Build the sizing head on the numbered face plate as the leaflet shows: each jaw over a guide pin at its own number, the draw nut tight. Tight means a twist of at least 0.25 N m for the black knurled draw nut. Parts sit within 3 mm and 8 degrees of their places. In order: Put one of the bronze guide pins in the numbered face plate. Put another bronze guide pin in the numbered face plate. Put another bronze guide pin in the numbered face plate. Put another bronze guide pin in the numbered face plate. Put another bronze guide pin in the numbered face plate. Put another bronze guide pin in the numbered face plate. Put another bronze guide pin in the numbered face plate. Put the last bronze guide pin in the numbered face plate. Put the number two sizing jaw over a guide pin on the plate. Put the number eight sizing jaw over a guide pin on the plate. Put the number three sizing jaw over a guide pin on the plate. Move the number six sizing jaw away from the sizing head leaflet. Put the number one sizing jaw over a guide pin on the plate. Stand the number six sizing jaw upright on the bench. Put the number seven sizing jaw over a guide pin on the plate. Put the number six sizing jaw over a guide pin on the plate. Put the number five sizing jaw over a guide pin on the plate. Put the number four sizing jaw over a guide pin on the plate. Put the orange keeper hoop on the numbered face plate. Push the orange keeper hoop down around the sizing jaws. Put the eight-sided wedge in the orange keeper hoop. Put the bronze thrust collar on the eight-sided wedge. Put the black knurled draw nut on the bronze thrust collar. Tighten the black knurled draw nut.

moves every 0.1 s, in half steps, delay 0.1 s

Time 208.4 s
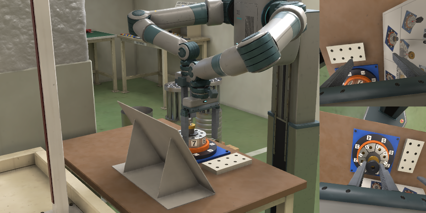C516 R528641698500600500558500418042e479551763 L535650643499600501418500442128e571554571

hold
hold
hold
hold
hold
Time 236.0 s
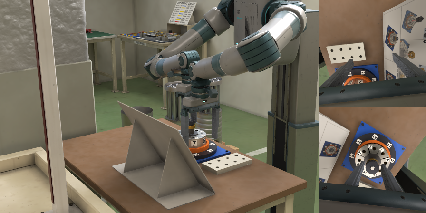C516 R529650699500600500559500581053e496603774 L535650643499600501418500442128e571554571

R500498502500442500500e462440498
R502498504500406500500
R500498504498378500500
R502498504500364498500
R502498502500358498500e468436494
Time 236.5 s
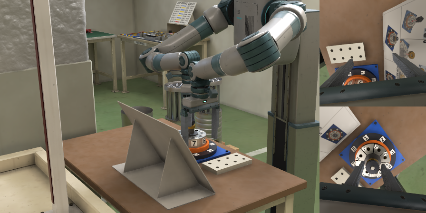C516 R528650699499600500508500600053e489591773 L535650643499600501418500442128e571554571

R502498502500356500500
R502498502500356500500
R502498502500356500500
R500496502500358498500
R500496502500362498500e484458495
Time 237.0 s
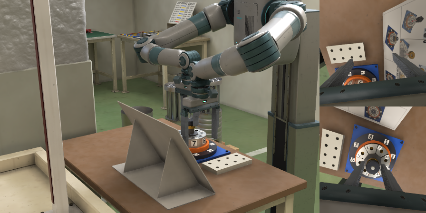C516 R529650698499600500420499560053e484579770 L535650643499600501418500442128e571554571

R500498502500364498500
R502500504500362498500
R502498502500360500500
R502498502500358500500e485444485
R502498502500356500500
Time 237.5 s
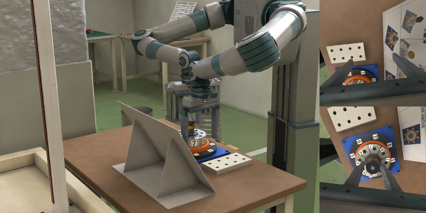C516 R529650698500600500410500457053e481570767 L535650643499600501418500442128e571554571

R500498504500356498500
R502498504500356498500
R502498504500356498500e491442482
R502498502500356500500
R500498502500356500500
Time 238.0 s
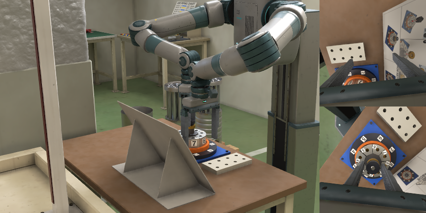C516 R529650699500600500480500402053e480558763 L535650643499600501418500442128e571554571

R500498502500356500500
R502498504500356500500
R502498504500356500500e499444476
R502498504500356500500
R500498502500376500500
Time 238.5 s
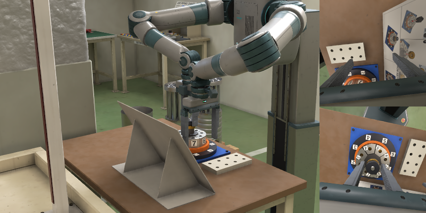C516 R529650699500600500573500432053e479547758 L535650643499600501418500442128e571554571

R502498502500420500500
R500498502500460500500
hold
R500498504500496500460
R502498504500500500460
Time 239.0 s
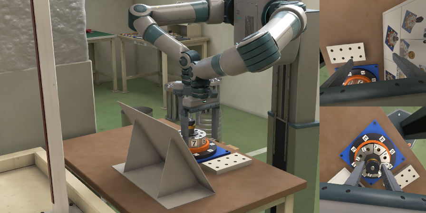C516 R529650698500600500596500471053e480544756 L535650643499600501418500442128e571554571

R502498504500502500460
R502498504500502500490
R502498504500522500490
R502498504500564500490
R502498504500604500500
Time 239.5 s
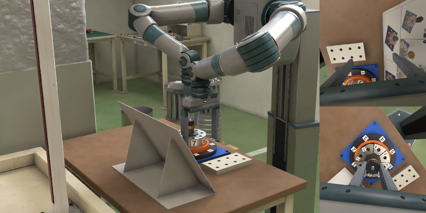C516 R528650698500600500594500465040e479545757 L535650643499600501418500442128e571554571

R502498502500630500500e497544524
R502498502500640500500
R502498502500644500500
R502498504500646500500
R500498504500646500500e503550526
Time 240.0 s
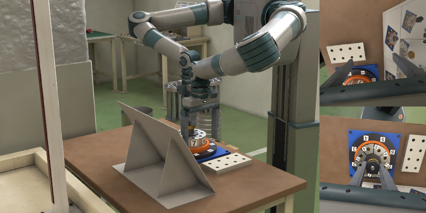C516 R529650698500600500519500402040e479555761 L535650643499600501418500442128e571554571

R500498504500646500500
R500498504500644500500
R500498504500644500500
R502498504500646500500e507550524
R502498504500646500500
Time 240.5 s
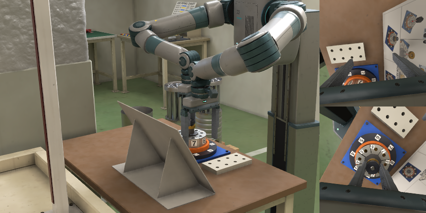C516 R529650698500600500426500433040e481566766 L535650643499600501418500442128e571554571

R502498504500646500500
R502496504500646500500
R502496504500646500500
R502496504500644500500
R502496504500644500500e519554517
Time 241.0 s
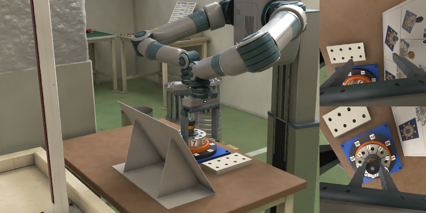C516 R528650698500600500402500519040e484578770 L534650643499600501418500442128e571554571

R502496504500644500500
R502496504500646500500
R502496504500638500500
R502496504500620500500
R504496504500598500500e518536507
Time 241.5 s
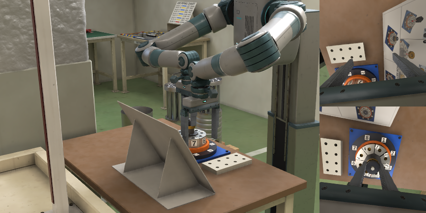C516 R528650698500600500463500593040e489590773 L534650643499600501418500442128e571554571

R504496504500576500500e508518504
R504496504500554500500e500502500
hold
R502496504500516500500
hold
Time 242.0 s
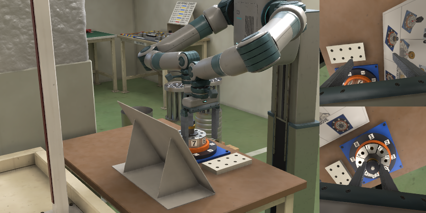C516 R529650698500600500505500600041e490592773 L535650643499600501418500442128e571554571

hold
hold
R500496504500504500515
hold
hold
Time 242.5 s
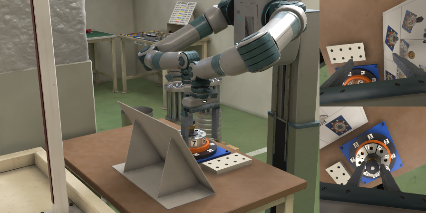C516 R528650699500600500508500600056e490592773 L535650643499600501418500442128e571554571

hold
R502488500
R502466502e488472493
R497448510e474444497
R485446525e467432518
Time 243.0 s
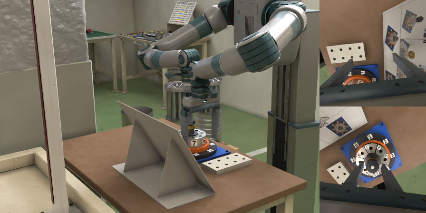C516 R528646699500600500508500600056e488588773 L535650643499600501418500442128e571554571

R469458552e471440554
R452476581500500500500e479456599
R442494607
R438510623
R439520629
